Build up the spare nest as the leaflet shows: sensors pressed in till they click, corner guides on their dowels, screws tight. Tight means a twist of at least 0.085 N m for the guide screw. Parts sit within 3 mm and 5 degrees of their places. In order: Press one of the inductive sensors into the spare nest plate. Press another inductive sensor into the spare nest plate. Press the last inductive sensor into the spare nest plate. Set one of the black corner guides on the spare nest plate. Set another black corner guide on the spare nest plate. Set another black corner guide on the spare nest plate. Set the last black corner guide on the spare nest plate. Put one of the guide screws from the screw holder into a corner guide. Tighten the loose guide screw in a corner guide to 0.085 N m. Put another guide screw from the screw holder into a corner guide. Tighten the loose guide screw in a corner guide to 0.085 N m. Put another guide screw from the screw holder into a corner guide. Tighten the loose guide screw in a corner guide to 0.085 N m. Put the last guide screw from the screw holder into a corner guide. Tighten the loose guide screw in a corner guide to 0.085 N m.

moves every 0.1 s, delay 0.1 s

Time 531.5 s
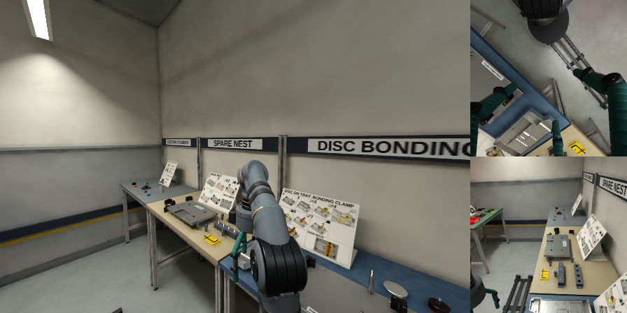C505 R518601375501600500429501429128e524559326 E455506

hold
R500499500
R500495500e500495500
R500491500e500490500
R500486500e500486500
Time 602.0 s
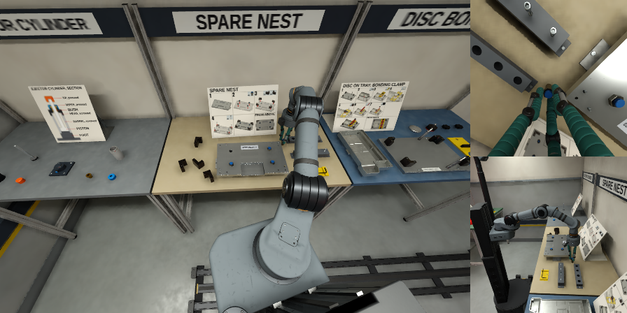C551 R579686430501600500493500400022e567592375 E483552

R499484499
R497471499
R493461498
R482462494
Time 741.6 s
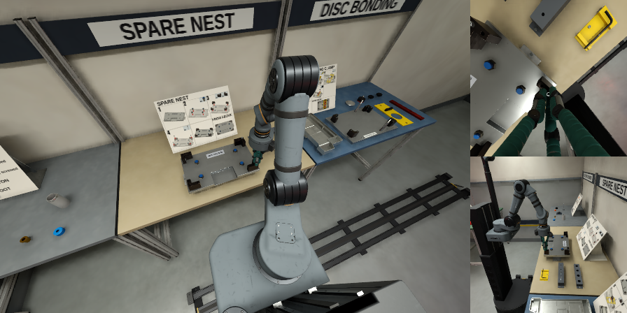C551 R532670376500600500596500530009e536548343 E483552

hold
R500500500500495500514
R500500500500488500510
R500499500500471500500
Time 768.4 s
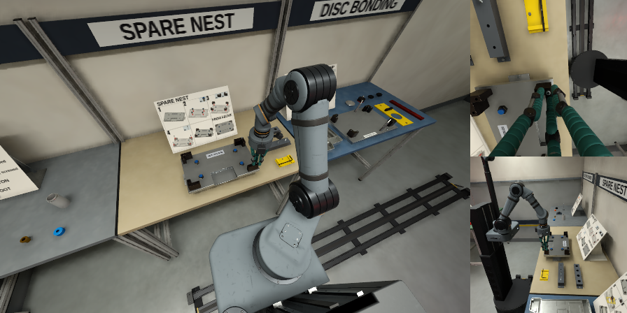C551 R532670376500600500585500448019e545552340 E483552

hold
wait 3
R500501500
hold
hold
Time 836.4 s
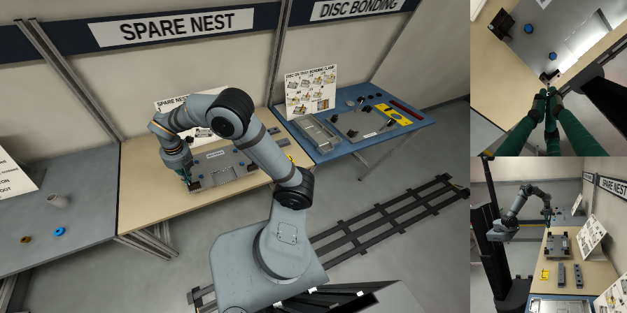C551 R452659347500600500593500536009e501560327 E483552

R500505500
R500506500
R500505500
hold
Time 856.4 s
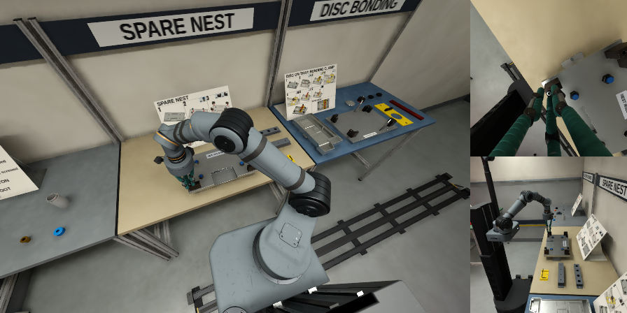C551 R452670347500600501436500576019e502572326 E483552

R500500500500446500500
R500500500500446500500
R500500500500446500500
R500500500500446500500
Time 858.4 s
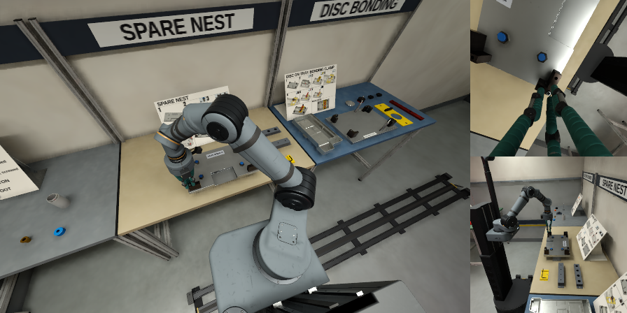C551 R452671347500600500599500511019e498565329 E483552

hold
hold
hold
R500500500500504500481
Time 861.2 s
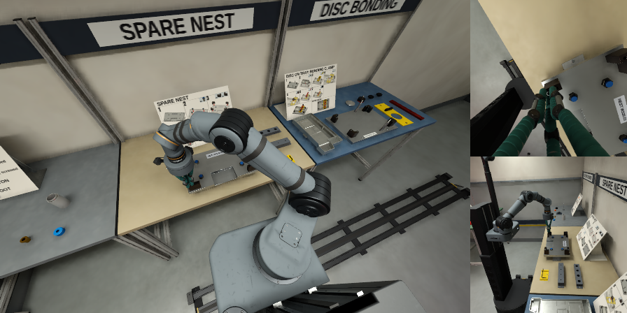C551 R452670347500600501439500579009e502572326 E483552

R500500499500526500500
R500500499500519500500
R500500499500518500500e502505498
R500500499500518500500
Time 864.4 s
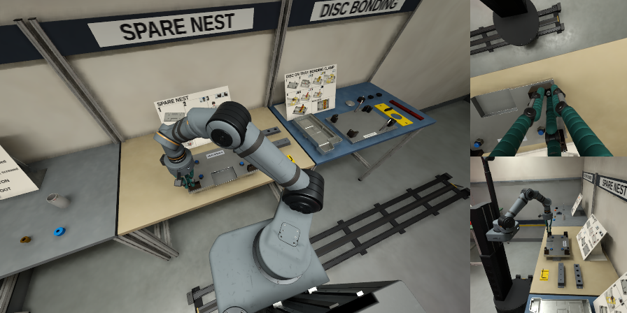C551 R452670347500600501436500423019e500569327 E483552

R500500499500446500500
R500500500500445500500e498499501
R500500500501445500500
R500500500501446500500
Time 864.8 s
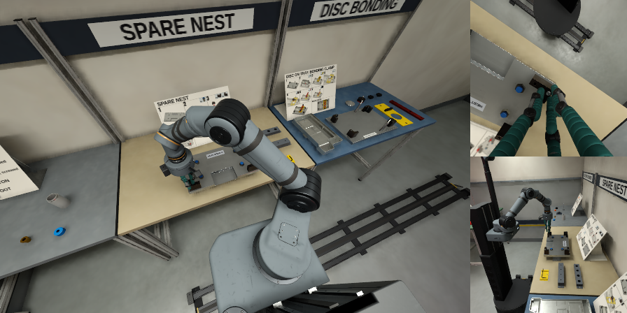C551 R452670347500600500513500401019e500567328 E483552

R500500500500446499500
R499500501500446499500
R500500500500446500500e500499501
R501500500500446500500
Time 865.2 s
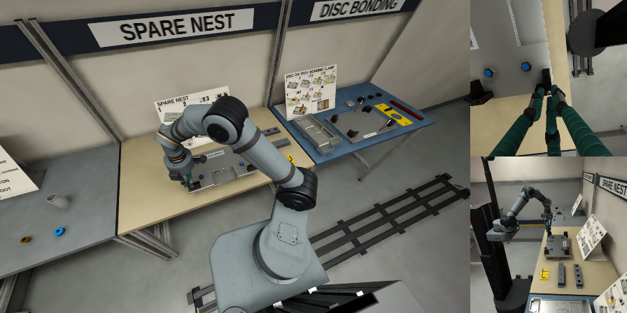C551 R452671347500600500582500443019e499566328 E483552

R501499500500446500500
R499499500500450500500
R499500500500468500500
hold
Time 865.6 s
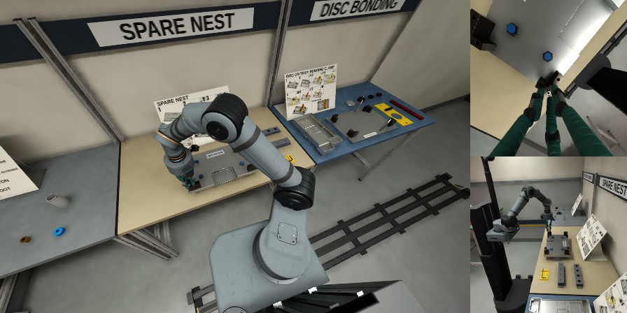C551 R452670347500600500597500524019e498564328 E483552

hold
hold
R500501500500505500481
R500501500500512500500
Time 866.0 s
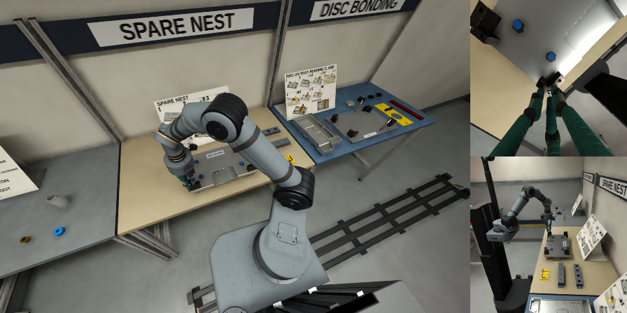C551 R452670347500600500596500527019e498564329 E483552

R500500500500529500500
R500500500500545500500
R500500500500553500500
R500500500500554500500
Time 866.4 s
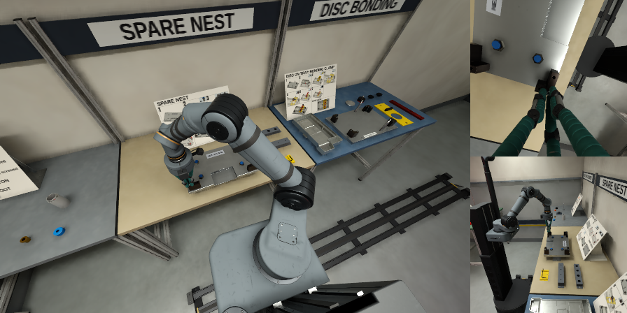C551 R452670347500600500599501487010e498564328 E483552

R500500500500554500500
R500500500500554500500
R500500500499554500500
R500500500499555500500
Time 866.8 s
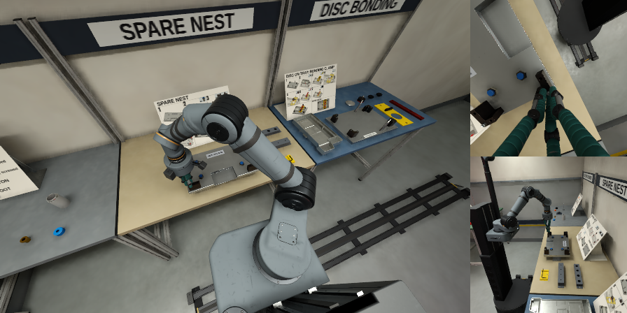C551 R452670347500600501549501413009e498565328 E483552

R500500500500555500500
R500500500500554500500
R500500500500554500500
R500500500500554500500
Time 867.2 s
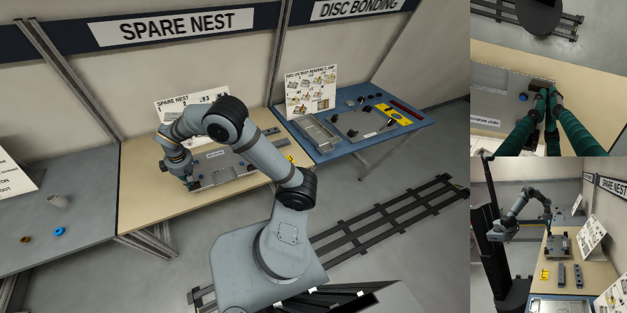C551 R452670347500600501469501405009e499565328 E483552

R500500500500554500500
R500500500500554500500
R500500499500554500500
R500500499500555500500
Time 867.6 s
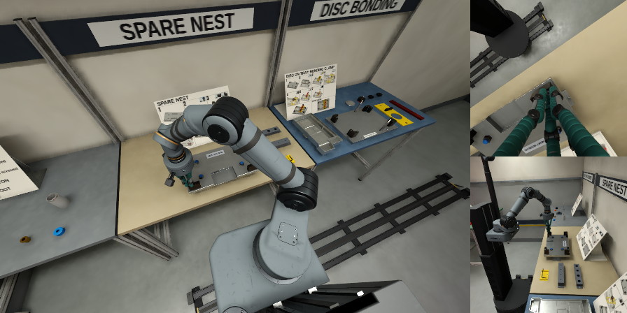C551 R452670347500600501409501458009e499566328 E483552

R500500499500555500500e510518494
R500500499500554500500
R500500499500554501500
R500500499500552501500
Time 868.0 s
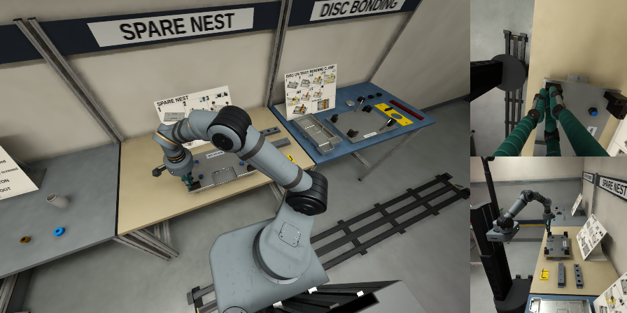C551 R452670347500600501408500539009e501571327 E483552

R500500499500539500500
R500500499500525500500
R500500499500519500500
R500500499500518500500e502505498
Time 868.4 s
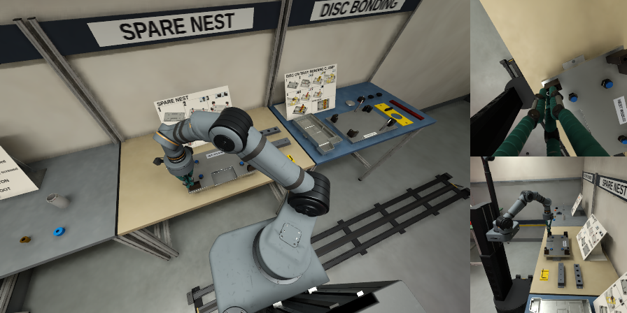C551 R452670347500600501440500580009e502572326 E483552

R500500499500518500500
R500500499500518500500
R500500499500517500500
R500500499500517500500
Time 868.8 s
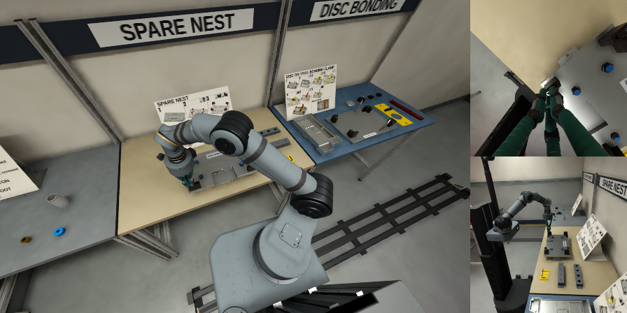C551 R452671347500600501465499594009e502574326 E483552

R500500499500518500500
R500500499500518500500
R500500499500517500500
R500500499500520500500
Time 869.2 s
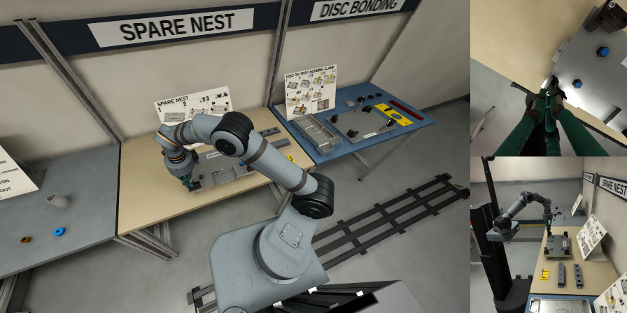C551 R452671347500600501491499600009e502575326 E483552

R500500499500533500500
R500500499500543500500
R500500499500530500500
hold
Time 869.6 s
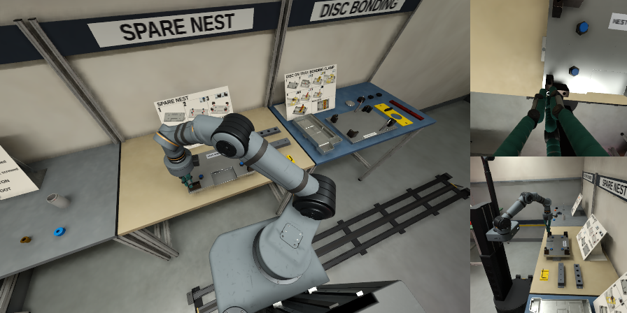C551 R452671347500600501540499592009e503576325 E483552

hold
R500500499500500500500
hold
hold
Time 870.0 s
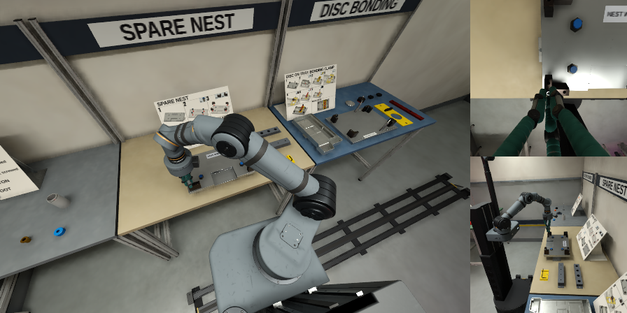C551 R452671347500600501544499590009e503576325 E483552

R500500499500495500514
R500500499500488500510
R500500500500470500500
R500500501500454500500e500498501
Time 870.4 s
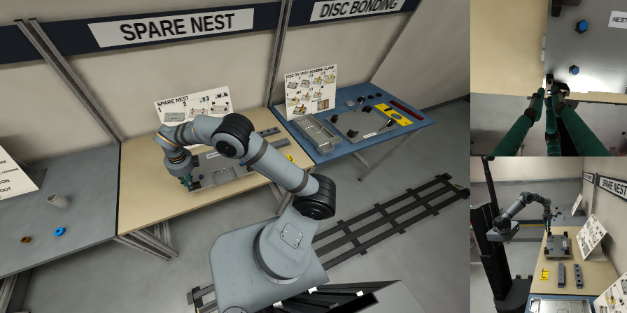C551 R452671347500600501531499595019e503575325 E483552

R500500501500447500500
R500499500500446500500
R500499500500446500500
R500500500500446500500
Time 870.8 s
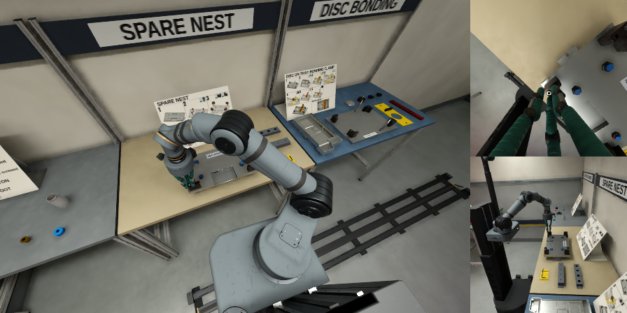C551 R452670347500600501463499593019e502573326 E483552

R500500500500446500500
R500500500500446500500
R500500501500446500500e500498501
R500500500500446500500
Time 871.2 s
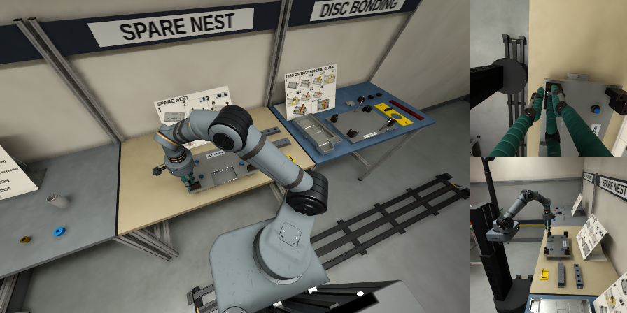C551 R452670347500600501403500526019e501571327 E483552

R500500500500446500500
R500500500500445500500
R500500500500445500500
R500500500500446500500
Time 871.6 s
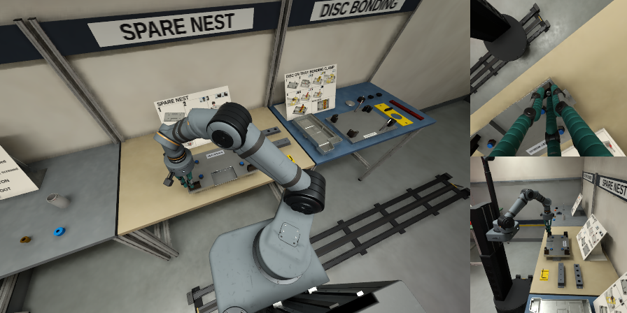C551 R452670347499600500416500446019e501569327 E483552

R500500500501446500500
R500500500501446500500e500499499
R500500500500446499500
R500500500500446499500
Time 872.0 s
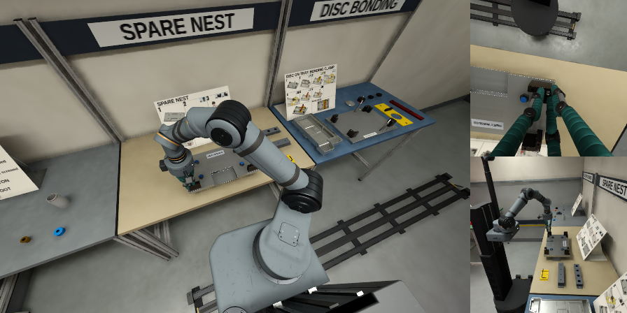C551 R452670347499600501482501402019e500568327 E483552

R500500500500446500500
R500500500500446500500
R500499500500446500500
R500500500500446500500
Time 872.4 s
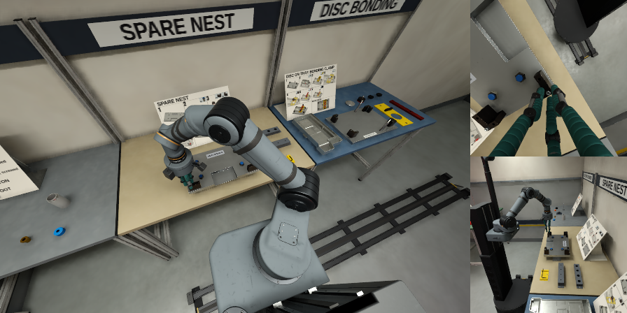C551 R452670347499600500560501420019e499566328 E483552

R500500501500446500500e499499501
R500500500501446500500
R500500500501445500500
R500500500500449499500
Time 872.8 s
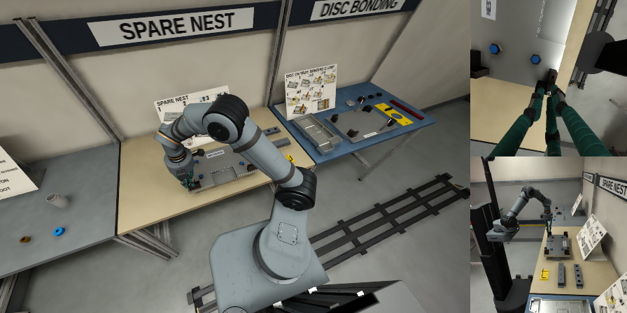C551 R452670346499600501599501490019e499565328 E483552

R500500500500469499500
R500500500500489500500
hold
hold
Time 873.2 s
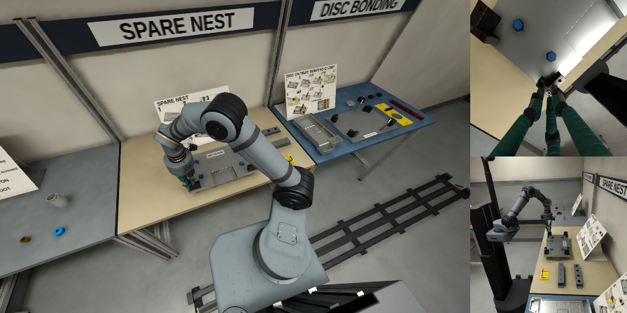C551 R452670347500600500596500529019e498564328 E483552

R500500500500505500481
R500500500500513500500
R500500500500530500500
R500500500500547500500
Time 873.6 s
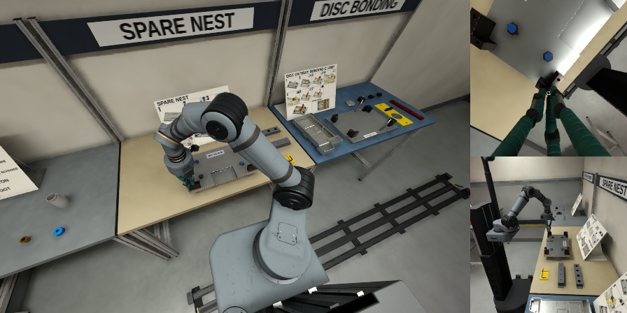C551 R452670347500600500599500514010e498564328 E483552

R500500500500555500500
R500500500500555500500
R500500500500555500500
R500500499500556500500
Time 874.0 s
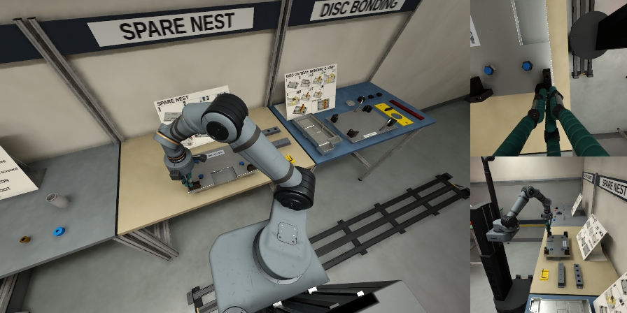C551 R452670347500600501578501438009e498564328 E483552

R500500499499556500500
R500500500499556500500
R500500500500556500500
R500500499500556500500
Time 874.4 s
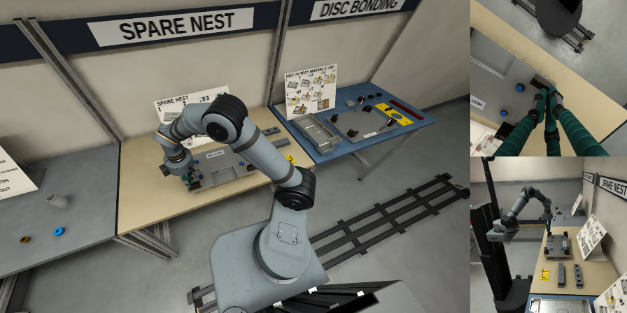C551 R452670347500600501505500400009e498565328 E483552

R500500499500556501500
R500500499500556501500
R500500499500556500500
R500500499499556500500
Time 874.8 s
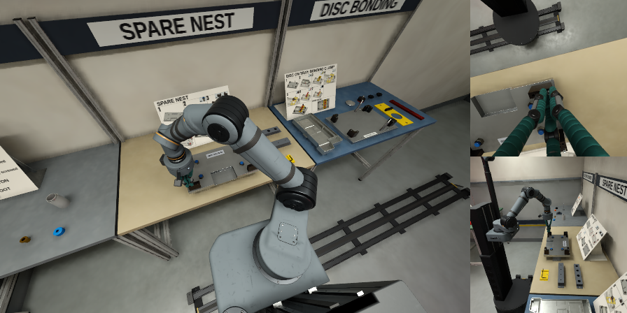C551 R452670347500600501428501430008e499565328 E483552

R500500499500556500500
R500500499500552500500
R500500499500532500500
R500500499500511501500
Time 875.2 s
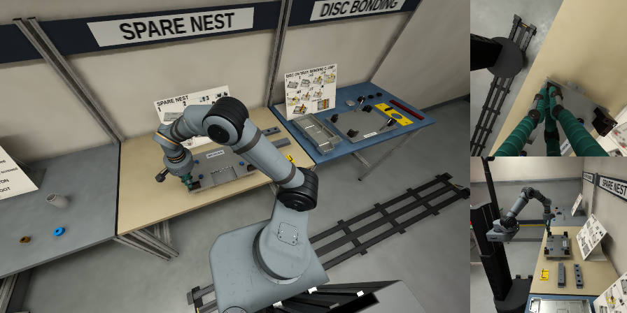C551 R452670347500600501400500501008e499566328 E483552

Re509518495
R500500499500500500500
Re507519497
hold
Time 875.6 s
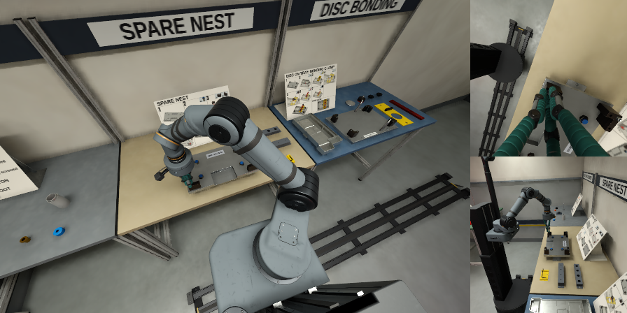C551 R452670347500600501400500506008e499566328 E483552

hold
R500500499499521500500
R500500499499542500500
R500500499500549500500
R500500499500549500500
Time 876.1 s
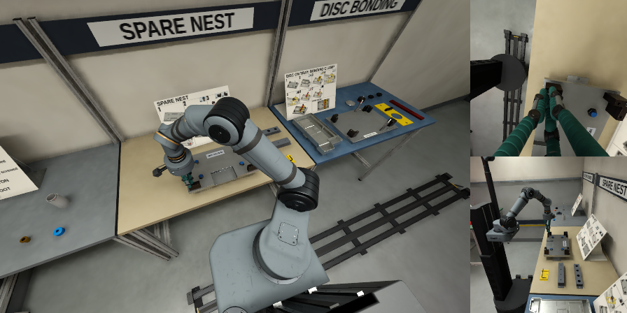C551 R452670347500600500407500536008e499566328 E483552

R500500499500550500500
R500500499500550500500
R500500499499550500500
R500500500500490500500
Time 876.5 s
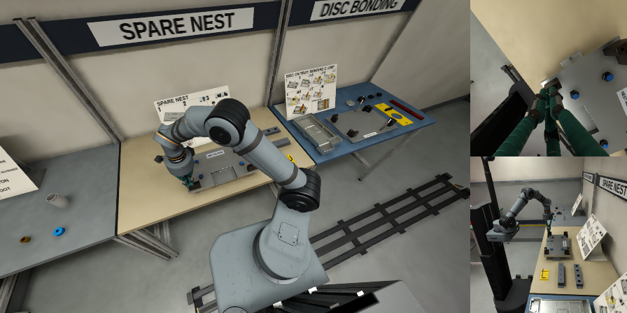C551 R452670347500600501455499590008e500567327 E483552

hold
hold
hold
hold
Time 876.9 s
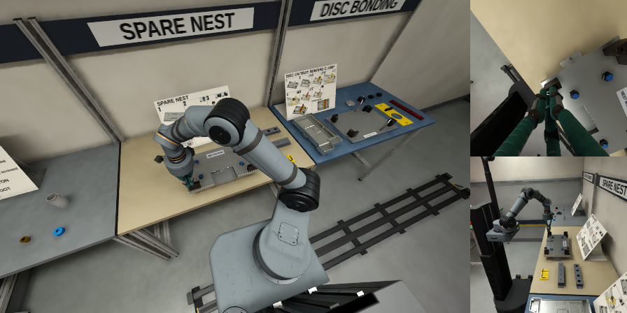C551 R452670347500600501448499585008e499566328 E483552

R500500500500500500516
hold
hold
R500500500
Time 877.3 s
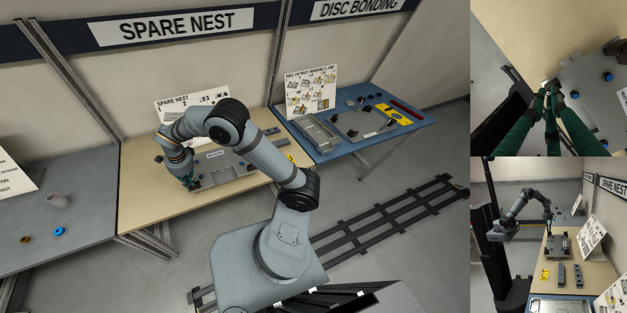C551 R452670347500600501448499585019e499566328 E483552

hold
hold
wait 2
R500492500500500500536
R500482500500499500500
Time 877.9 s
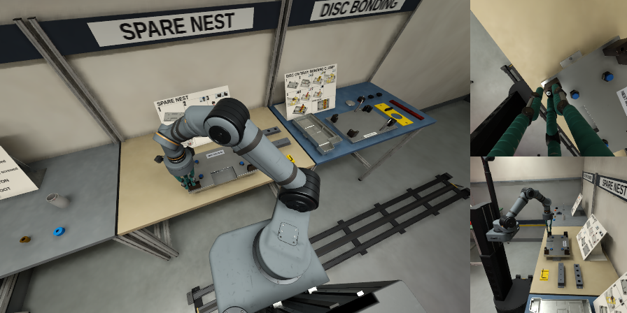C551 R452670347500600501448499585024e499566328 E483552

R502468500500493500500
R503456501500485500500
R506449502500474500500
R509448504500462499500
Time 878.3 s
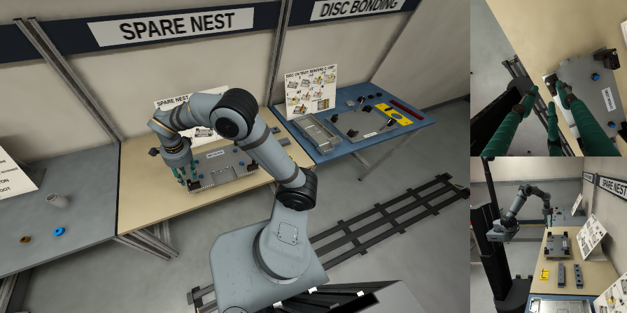C551 R453654347499600501435499576051e504560326 E483552

R511453505500453499500
R512461505500448499500
R512476505500447499500
R512490505500449499500
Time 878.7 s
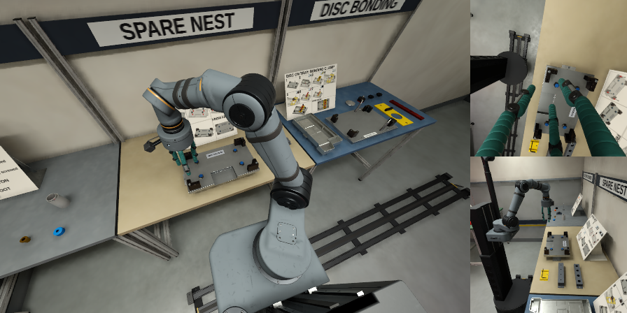C551 R458635349499600501401498514060e511551325 E483552

R510500504500457499500
R508505503500468499500
R504509502500481499500
R502511501500492500500
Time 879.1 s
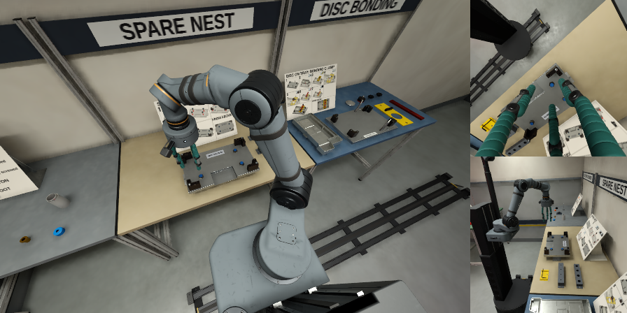C551 R462635351499600501409500458060e514550325 E483552

R500508500500497500500
hold
hold
hold
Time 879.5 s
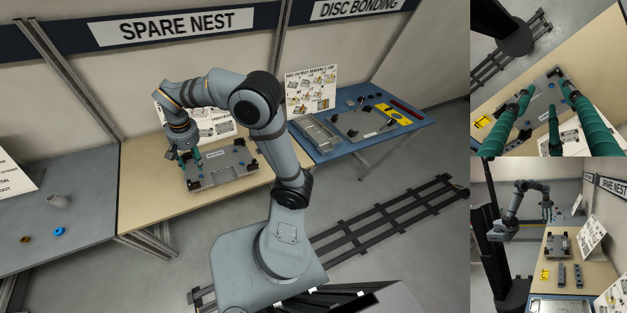C551 R462638351499600501412500453060e514550325 E483552

hold
hold
hold
hold
